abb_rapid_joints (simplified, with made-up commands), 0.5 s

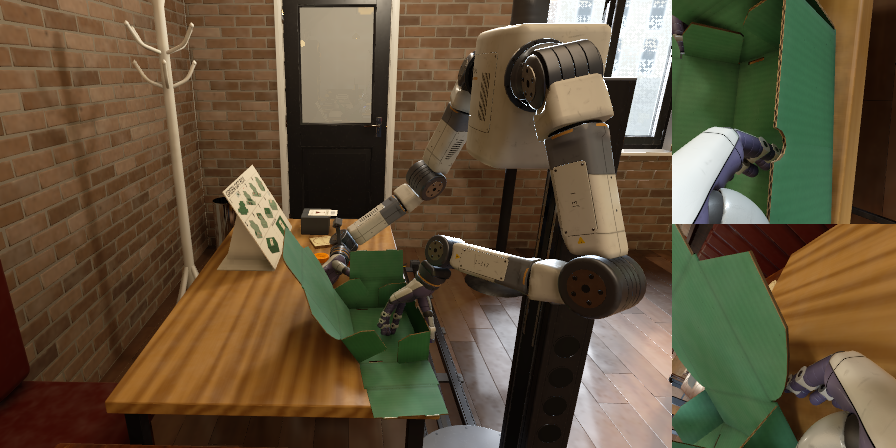R joints 16 20 -33 47 120 -65 -26, 428 -74 863, -46 88 -15, 88 42 -23, 89, tips 15 -5 125, 21 98 127, 4 101 125, -13 102 121, -28 101 104. L joints -12 26 -51 111 -13 -64 12, 263 95 830, 0 35 -94, -73 64 24, 96, tips 16 7 124, 21 -105 124, 4 -106 125, -12 -106 122, -29 -104 102. Torso joints 905. Base. Camera 417 995 1413, 2 -94 -33, -100 -2 0
T_ROB_R: MoveAbsJ [16.0,19.6,-33.2,47.2,119.7,-65.0,-26.2], v10, fine, tool0;
T_ROB_R: g_MoveTo 89.5;
T_ROB_R: Set_thumb [15.3,-5.0,125.0];
T_ROB_R: Set_index [20.9,97.6,126.7];
T_ROB_R: Set_middle [4.3,101.4,125.0];
T_ROB_R: Set_ring [-12.8,101.8,121.3];
T_ROB_R: Set_little [-28.0,101.5,103.9];
T_ROB_L: MoveAbsJ [-12.0,26.1,-51.5,111.4,-13.0,-64.4,12.4], v10, fine, tool0;
T_ROB_L: g_MoveTo 96.0;
T_ROB_L: Set_thumb [15.6,7.5,123.5];
T_ROB_L: Set_index [21.1,-104.9,124.5];
T_ROB_L: Set_middle [4.2,-106.4,125.3];
T_ROB_L: Set_ring [-12.1,-106.4,121.8];
T_ROB_L: Set_little [-28.5,-104.4,102.2];
Set_torso [905.4];
Set_base [0.0,0.0,0.0];

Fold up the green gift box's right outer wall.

T_ROB_R: MoveAbsJ [11.8,20.8,-31.5,51.8,120.9,-64.8,-32.2], v50, fine, tool0;
T_ROB_R: g_MoveTo 80.2;
T_ROB_R: Set_thumb [14.8,-0.3,124.2];
T_ROB_R: Set_index [20.8,97.4,125.2];
T_ROB_R: Set_middle [4.3,94.7,125.0];
T_ROB_R: Set_ring [-12.8,93.9,121.3];
T_ROB_R: Set_little [-27.9,95.0,106.6];
T_ROB_L: MoveAbsJ [-10.7,24.8,-52.0,109.1,-11.4,-66.7,10.8], v20, fine, tool0;
T_ROB_L: Set_thumb [15.0,8.0,123.5];
T_ROB_L: Set_index [30.2,-114.9,119.5];
T_ROB_L: Set_middle [4.2,-106.8,125.3];
T_ROB_L: Set_ring [-12.0,-106.6,121.7];
T_ROB_L: Set_little [-28.4,-104.6,102.4];
Set_torso [904.1];
Set_base [0.0,0.1,0.0];
